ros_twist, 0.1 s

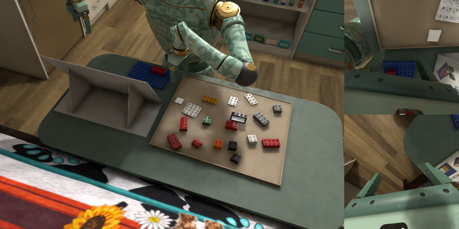R 455 -332 184, 0 0 -100, 35 94 0, 110. L 409 151 78, -1 -1 -100, 99 -11 -1, 80. Base. Camera 1272 590 957, -56 -31 -77, -50 87 2

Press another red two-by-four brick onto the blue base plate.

right_twist: {linear: {x: 0.000, y: 0.000, z: 0.000}, angular: {x: 0.00, y: 0.00, z: 0.00}}
right_gripper: {position: 0.110}
left_twist: {linear: {x: 0.052, y: 0.222, z: 0.007}, angular: {x: -0.01, y: 0.01, z: -0.50}}
left_gripper: {position: 0.080}
cmd_vel: {linear: {x: 0.000, y: 0.000}, angular: {z: 0.00}}
